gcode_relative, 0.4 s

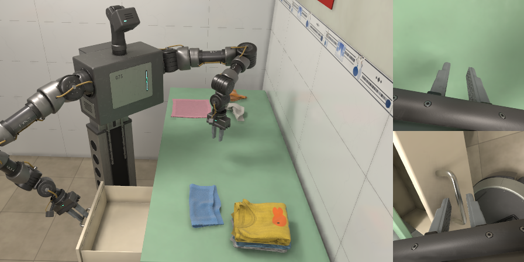R 225 -362 716, 43 44 -79, -54 -57 -62, 28. L 382 309 922, 0 0 -100, -99 -10 0, 30. Base. Camera 1320 -759 1838, -60 59 -53, 69 73 3

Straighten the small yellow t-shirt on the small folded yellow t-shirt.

T1 G91 G1 X-14.1 Y-14.6 Z25.3
